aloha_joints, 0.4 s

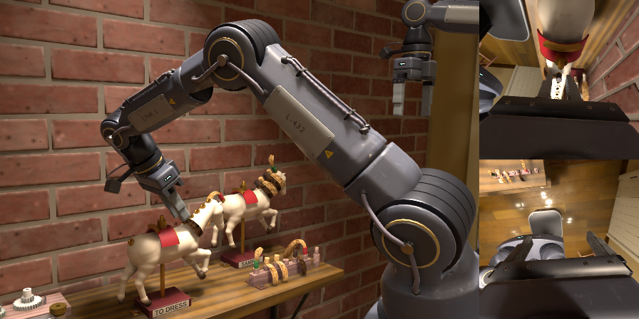R joints -3 -4 17 91 -18 99 19, 331 -218 425, 0 0 -100, 0 -100 0, 110. L joints 14 41 -7 65 17 79 67, 560 286 199, 0 -55 -84, 100 0 0, 26. Torso joints 531. Base. Camera -219 725 423, 79 -61 -12, -61 -79 2
[0.243, 0.717, -0.118, 1.136, 0.298, 1.374, 1.169, 0.23, -0.059, -0.066, 0.305, 1.592, -0.311, 1.733, 0.331, 1.00, 0.531, 0.000, 0.000, 0.000]

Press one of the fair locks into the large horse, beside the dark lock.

[0.249, 0.705, -0.120, 1.102, 0.296, 1.419, 1.174, 0.23, -0.059, -0.067, 0.305, 1.593, -0.310, 1.732, 0.331, 1.00, 0.531, 0.000, 0.000, 0.001]
